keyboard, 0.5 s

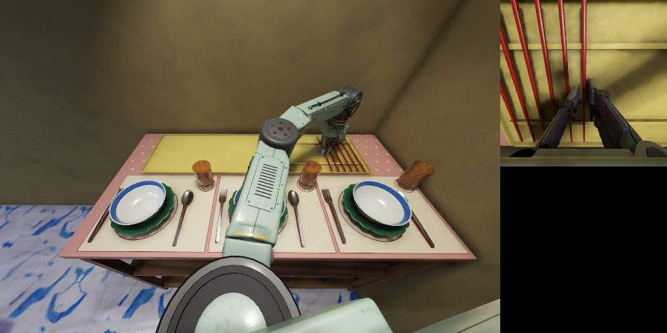R 341 509 574, 0 100 0, -100 0 1, 14. Base. Head -14 47. Camera 534, 0 73 68, 100 0 0

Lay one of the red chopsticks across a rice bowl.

> x14
